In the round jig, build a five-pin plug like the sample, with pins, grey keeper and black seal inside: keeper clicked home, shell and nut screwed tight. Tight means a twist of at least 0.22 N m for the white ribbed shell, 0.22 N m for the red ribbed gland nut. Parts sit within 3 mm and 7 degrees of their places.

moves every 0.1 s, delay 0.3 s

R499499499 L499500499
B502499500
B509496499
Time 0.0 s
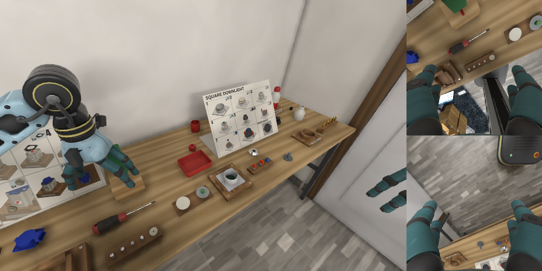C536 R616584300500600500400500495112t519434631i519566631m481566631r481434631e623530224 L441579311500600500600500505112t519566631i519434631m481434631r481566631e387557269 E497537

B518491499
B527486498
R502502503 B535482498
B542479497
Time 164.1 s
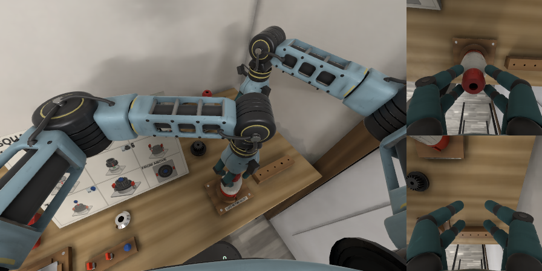C552 R540600353501600499589500546032t518476631i519524631m481523631r481477631e592551298 L522605296500600500584500554032t519524631i519476631m481476631r481524631e445553296 E494553

hold
hold
Lt500489500i500511500m500511500r500489500
Lt500494498i500509498m500509498r500491498
Lt500496500i500504500m500504500r500496500
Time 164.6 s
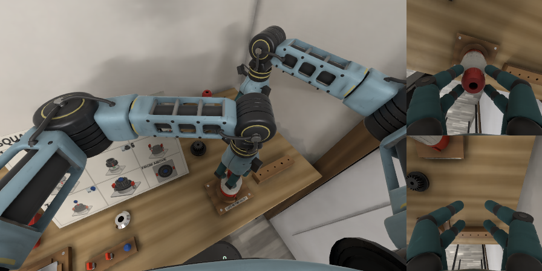C552 R540600353500600500589500546032t518476631i519524631m481523631r481477631e592551298 L522605296500600500574500567032t519524631i519476631m481476631r481524631e445553296 E494553

L499499499500503500500t500499500m500502500r500495500
L499499499500516500500t500491497i500511496m500511496r500489496
L499500499500533500500t500484494i500523490m500523490r500477490
L499500499500550500500t500484493i500525489m500524489r500478489
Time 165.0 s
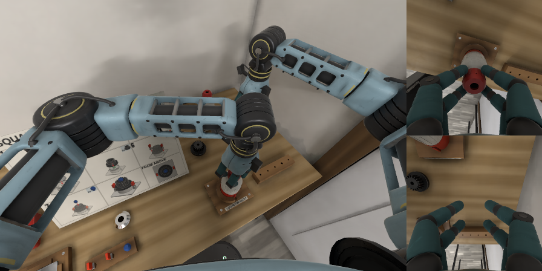C552 R540600353500600500589500546032t518476631i519524631m481523631r481477631e592551298 L522605296500600500575500567020t519518631i519482631m481482631r481517631e445553296 E494553

L499499499500561500500t500484493i500526487m500525487r500477488
L499499499500567500500t499482491i500528485m500527485r500474485
L500499498500570499500t499480490i500530483m500529483r500471483
L500499498500571499500
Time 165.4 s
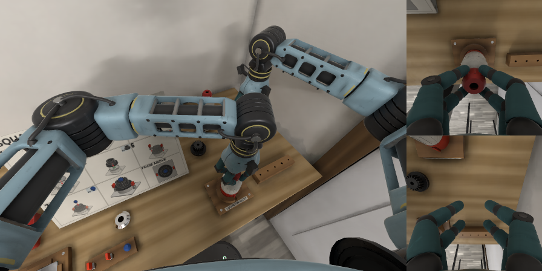C552 R540600353500600500589500546032t518476631i519524631m481523631r481477631e592551298 L522605296500600499595501532013t519514630i519485630m481486630r481513630e445553296 E494553

L499499498500571499500
L499499499500571499500
L499499499500571500500e500503500
L500499499500571500500
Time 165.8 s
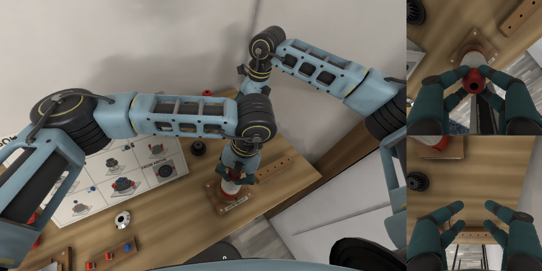C552 R540600353500600500589500546032t518476631i519524631m481523631r481477631e592551298 L522605296500600500589500454012t519513629i519486630m481487630r481512629e446551296 E494553

L500499498500571500500
L500499498500571499500
L499500498499569499500
L499500499499564500500
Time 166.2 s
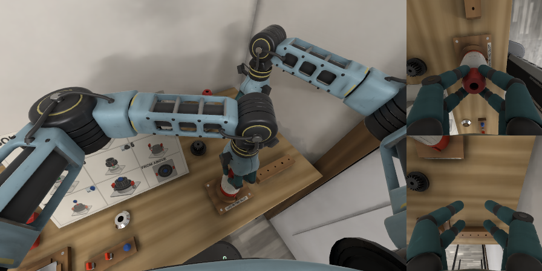C552 R540599353500600500589500546032t518476631i519524631m481523631r481477631e592551298 L522604296499600500526500403012t520513629i519486630m481487630r481512629e446551296 E494553

L499500499500555500500t499483492i500527485m500524487r500476486
L500499498500537500500t498482492i500529484m500526486r500473485
Lt497482491i501531481r501473484
L499499498i501532481m501521487r501473484
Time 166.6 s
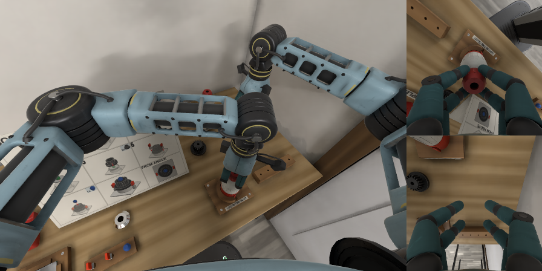C552 R540599353500600500589500546032t518476631i519524631m481523631r481477631e592551298 L522604296500600500450500413012t520513629i519485630m481489629r481512630e446550296 E494553

Li501532481m501521488r501473484
hold
hold
L499499498500514500500
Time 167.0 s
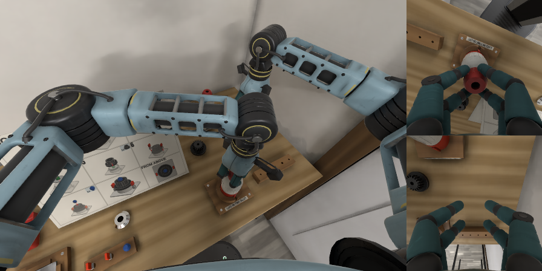C552 R540599353500600499589500546032t518476631i519524631m481523631r481477631e592551298 L522604296500600500432500427011t521512629i519486630m481492628r481511629e445550296 E494553

L499499498500524500500i501532481m501520488r501474484
L499499498500523500500i501532481m501520488r501474484
L499499498500515500500i501532480m502520488r501473484
Li502532480m502520489r502473484
Li502532481m502519489r502473484
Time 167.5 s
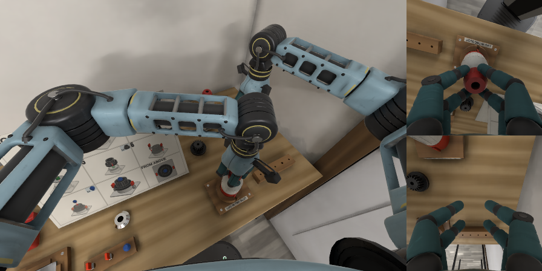C552 R540599353500600499589500546032t518476631i519524631m481523631r481477631e592551298 L522604296500600500422500438011t521512629i519485630m481492628r481511629e445550296 E494553

Li502532481m502519489r502473484
Lt496483491i500531482m500522486
L499499499500508500500
L499499499500520500500
L499499498500524500500
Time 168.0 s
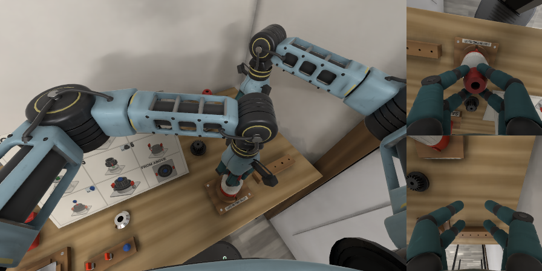C552 R540599353500600499589500546032t518476631i519524631m481523631r481477631e592551298 L522604296500600500417500444010t522511629i519485630m481493628r481511629e445549296 E494553

hold
Lt495486492i500529483m500519487r500475485
L498499498499505500500t495488493i500528485m500517489r500476486
Lt495489494i500526486m500515490r500478488
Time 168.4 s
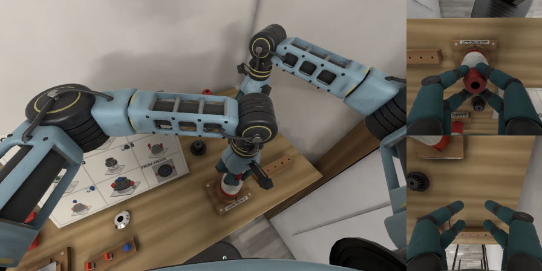C552 R540599353500600499589500546032t518476631i519524631m481523631r481477631e592551298 L522605296500600500409500459008t523509628i519485630m481495627r481511629e445549296 E494553

Li500526487m500514491r500479489
Lt495490495i500525488m500513492r500480490
L499499498500501500500i500524488m500512492r500481490
Lt495495497i500517492m500505496r500488494
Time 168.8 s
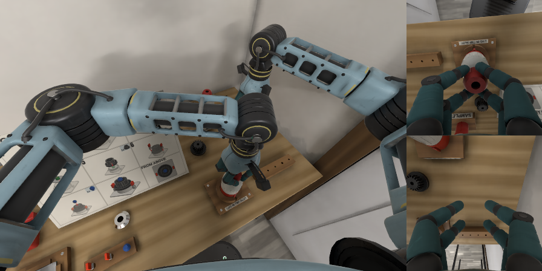C552 R540599353500600499589500546032t518476631i519524631m481523631r481477631e592551298 L522605296500600500407500463008t524509628i519485630m481496627r481510629e445549295 E494553

L499499498500498500500t496505501i500503498m500492502r500502500
L499498498500486500500t496513503i500493501m500482504r500512503
L499498498500471500500t495515503i500492501m500480504r500514502
L499499498500455500500t496515502i500491501m500480504r500514502
L499500499500444500500t497509501m500486502r500509501
L499500499500438500500t499502500i500498500m500495501r500502500
